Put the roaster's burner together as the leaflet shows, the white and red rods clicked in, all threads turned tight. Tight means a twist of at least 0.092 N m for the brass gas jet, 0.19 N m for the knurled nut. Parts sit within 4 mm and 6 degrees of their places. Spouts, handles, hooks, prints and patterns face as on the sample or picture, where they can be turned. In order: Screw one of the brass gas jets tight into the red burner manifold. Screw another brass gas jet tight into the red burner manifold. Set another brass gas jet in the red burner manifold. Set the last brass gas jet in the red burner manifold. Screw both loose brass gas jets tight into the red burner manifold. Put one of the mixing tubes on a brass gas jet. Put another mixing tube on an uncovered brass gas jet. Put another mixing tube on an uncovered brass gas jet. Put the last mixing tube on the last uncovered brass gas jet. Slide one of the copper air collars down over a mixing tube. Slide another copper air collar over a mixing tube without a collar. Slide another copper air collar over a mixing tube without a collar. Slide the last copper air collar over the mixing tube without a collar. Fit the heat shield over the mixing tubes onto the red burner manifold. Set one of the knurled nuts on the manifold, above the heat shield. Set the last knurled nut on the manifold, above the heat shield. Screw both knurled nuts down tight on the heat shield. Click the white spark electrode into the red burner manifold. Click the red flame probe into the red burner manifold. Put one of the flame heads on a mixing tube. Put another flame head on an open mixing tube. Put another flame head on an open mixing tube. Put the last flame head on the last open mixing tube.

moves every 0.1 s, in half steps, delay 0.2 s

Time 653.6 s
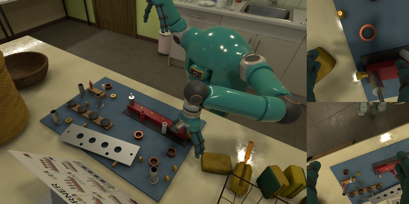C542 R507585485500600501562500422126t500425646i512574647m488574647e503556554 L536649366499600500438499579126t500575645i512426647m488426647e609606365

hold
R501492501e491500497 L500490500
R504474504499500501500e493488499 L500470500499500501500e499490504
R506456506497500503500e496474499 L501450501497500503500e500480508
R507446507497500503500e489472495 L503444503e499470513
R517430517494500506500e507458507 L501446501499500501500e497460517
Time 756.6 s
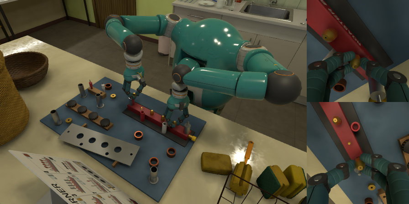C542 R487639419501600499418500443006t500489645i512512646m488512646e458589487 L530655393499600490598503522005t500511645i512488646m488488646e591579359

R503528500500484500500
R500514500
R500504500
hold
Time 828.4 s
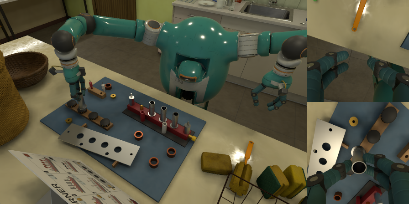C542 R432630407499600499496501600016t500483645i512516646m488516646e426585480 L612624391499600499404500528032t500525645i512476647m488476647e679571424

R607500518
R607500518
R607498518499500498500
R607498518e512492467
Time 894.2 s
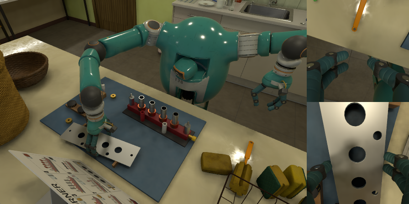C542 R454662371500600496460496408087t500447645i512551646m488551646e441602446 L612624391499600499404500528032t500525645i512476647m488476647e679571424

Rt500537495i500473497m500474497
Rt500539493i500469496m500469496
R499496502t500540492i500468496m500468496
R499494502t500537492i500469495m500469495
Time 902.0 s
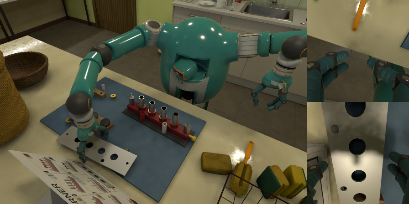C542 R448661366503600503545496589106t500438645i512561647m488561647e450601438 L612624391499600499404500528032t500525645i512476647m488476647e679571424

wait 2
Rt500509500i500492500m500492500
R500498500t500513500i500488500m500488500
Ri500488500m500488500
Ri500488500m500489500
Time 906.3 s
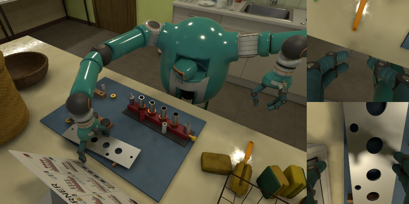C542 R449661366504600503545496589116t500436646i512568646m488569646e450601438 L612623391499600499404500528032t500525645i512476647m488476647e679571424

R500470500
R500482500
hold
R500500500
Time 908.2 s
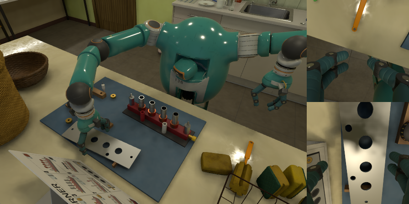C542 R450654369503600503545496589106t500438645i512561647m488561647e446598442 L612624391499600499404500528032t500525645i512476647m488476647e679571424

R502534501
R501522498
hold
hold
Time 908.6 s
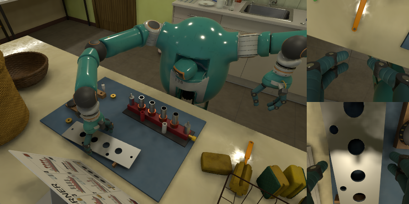C542 R452661373503600503546496589106t500438645i512561647m488561647e443601445 L612624391499600499404500528032t500525645i512476647m488476647e679571424

R499500502500502500500
hold
hold
Rt500506500i500496500m500497500
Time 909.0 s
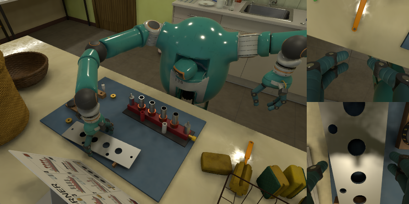C542 R452662373503600503546496589106t500438645i512561647m488561647e443602445 L612623391499600499404500528032t500525645i512476647m488476647e679571424

Rt500513500i500488500m500489500
Ri500488500m500489500
Rt500508500i500488500m500489500
Rt500494500i500499500m500501500
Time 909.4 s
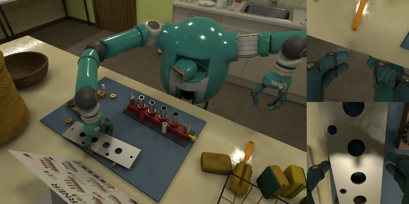C542 R452662373503600503546496589091t500446645i512554647m488555647e443602445 L612624391499600499404500528032t500525645i512476647m488476647e679571424

Rt500508502i500490501m500491501
Rt500525500i500480500m500480500
Rt500537495i500471497m500471497
Rt500536495m500473497
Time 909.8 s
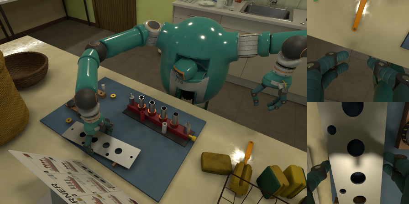C542 R452662373503600503546496589087t500446646i512550647m488550647e443602445 L612623391499600499404500528032t500525645i512476647m488476647e679571424

R500492500t500539492i500467495m500469495
R500484500
Rt500539493
R501492498
R501494498
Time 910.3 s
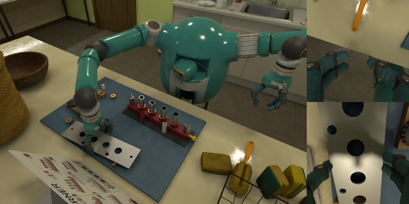C542 R452661373503600503546496589084t500448646i512549647m488549647e443601445 L612624391499600499404500528032t500525645i512476647m488476647e679571424

hold
hold
hold
R505488503
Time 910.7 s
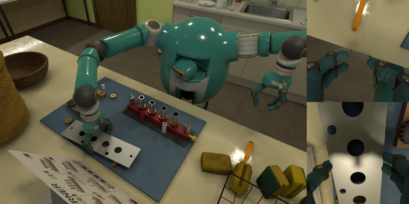C542 R452660372503600503546496589084t500448646i512549647m488549647e443601444 L612623391499600499404500528032t500525645i512476647m488476647e679571424

R511472505
R522450507500502500500
R529434510500504500500
R540424515500506500500
R550422519500506500500
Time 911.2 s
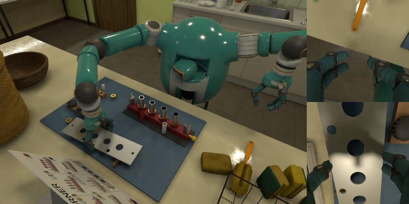C542 R454654373503600503547496588084t500448646i512549647m488549647e443598445 L611623391499600499404500528032t500525645i512476647m488476647e679571424

R565436525500506500500
R578456528500508500500
R587478532501508498500
R590490534501506498500
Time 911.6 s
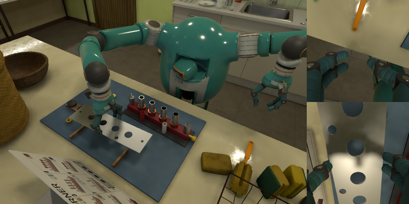C542 R465639377503600502551497586084t500448646i512549647m488549647e442591446 L612623391499600499404500528032t500525645i512476647m488476647e679571424

R589498533500506500500
R585498531500506500500
R573500527501506498500
R558498522
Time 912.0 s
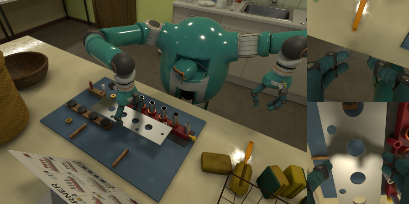C542 R482636384503600502555497584084t500448646i512549647m488549647e444589445 L612624391499600499404500528032t500525645i512476647m488476647e679571424

R539498514500502500500
R526498508500502500500
R512498503
hold
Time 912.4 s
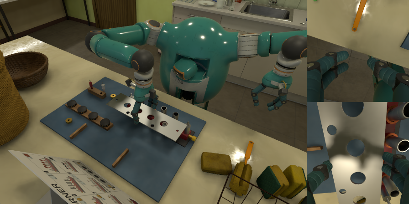C542 R498636389503600502558497582084t500448646i512549647m488549647e447589442 L612624391499600499404500528032t500525645i512476647m488476647e679571424

hold
R508498513
R518498527
R528498541
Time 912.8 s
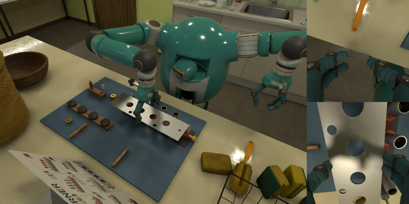C542 R499636390503600502558496581084t500448646i512549647m488549647e447589441 L612624391499600499404500528032t500525645i512476647m488476647e679571424

R533500551
R535500552
R533500548502500501500
R524502536
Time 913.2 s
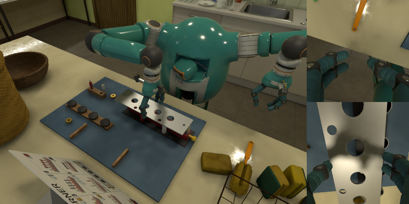C542 R505636398503600502558497581084t500448646i512549647m488549647e446588443 L612624391499600499404500528032t500525645i512476647m488476647e679571424

R514506522
R506508509
R502508501
R500506500
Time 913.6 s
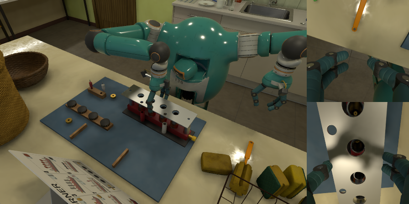C542 R510637405502600502558497581084t500448646i512549647m488549647e446588443 L612624391499600499404500528032t500525645i512476647m488476647e679571424

R500504500
R500504500
R500506500
hold
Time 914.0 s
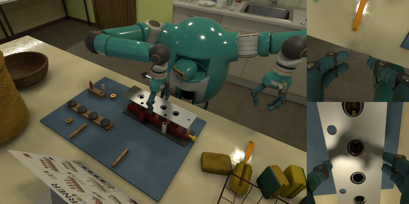C542 R510639406503600503558496581084t500448646i512549647m488549647e446589442 L612624391499600499404500528032t500525645i512476647m488476647e679571424

hold
hold
R500500500
hold
R500504500
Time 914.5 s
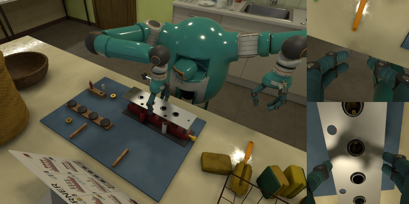C542 R510640406503600503558496581084t500448646i512549647m488549647e446590442 L612624391499600499404500528032t500525645i512476647m488476647e679571424

R500506500
R500504500501498498500
R500502500
R500500500500502500500
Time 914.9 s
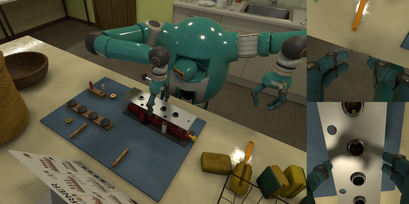C542 R510641406503600503558496581084t500448646i512549647m488549647e446590442 L612624391499600499404500528032t500525645i512476647m488476647e679571424

R500500500499506502500
R500500500500502500500
R500502500500498500500
hold
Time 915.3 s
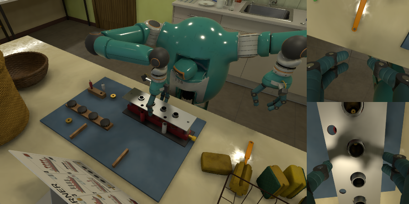C542 R510642406503600503559496580084t500448646i512549647m488549647e446591442 L612624391499600499404500528032t500525645i512476647m488476647e679571424

hold
hold
R502502501
R500508500
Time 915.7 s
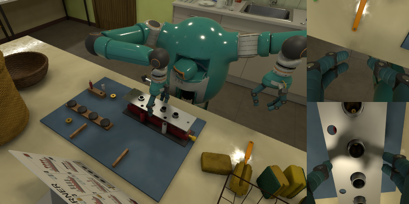C542 R510643406503600503559496581084t500448646i512549647m488549647e446591442 L612624391499600499404500528032t500525645i512476647m488476647e679571424

R500512500
R500510500
R500508500
R499506502
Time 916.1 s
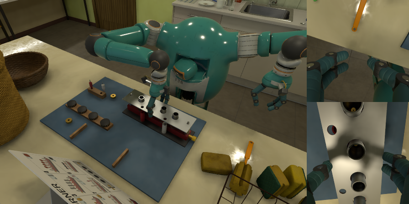C542 R510645406503600503559496581084t500448646i512549647m488549647e446592442 L612624391499600499404500528032t500525645i512476647m488476647e679571424

R499504502
R500502500
hold
hold
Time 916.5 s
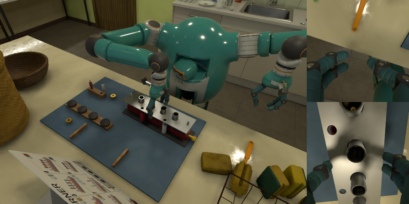C542 R510646406503600503559496581084t500448646i512549647m488549647e446593442 L612624391499600499404500528032t500525645i512476647m488476647e679571424

R500500500t500530497i500476498m500477498
Rt500510500i500492500m500492500
Rt500499500i500501500m500501500
Rt500498500i500502500m500502500
Rt500497500i500503500m500503500
Rt500497500i500504500m500504500
Rt500492500i500509500m500509500
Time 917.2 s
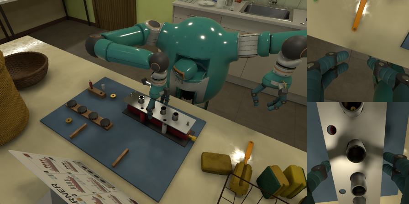C542 R510646406503600503559496581089t500445645i512551647m488551647e446593442 L612624391499600499404500528032t500525645i512476647m488476647e679571424

Rt500494500
Rt500497500m500505500
hold
hold
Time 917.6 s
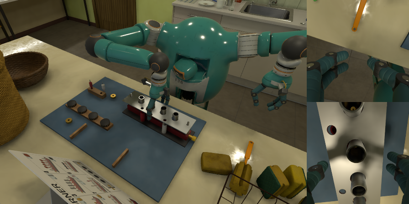C542 R510646406503600503559496581104t500438646i512559647m488559647e446593442 L612624391499600499404500528032t500525645i512476647m488476647e679571424

hold
R500498500
R500490500
R500482500
R500470500
R494460501
